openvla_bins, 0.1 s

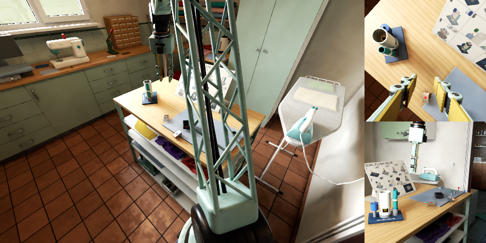R -106 -281 954, 1 70 71, 98 12 -13, 46. Camera 642, 0 -77 -64

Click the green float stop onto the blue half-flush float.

140 138 117 129 131 131 67
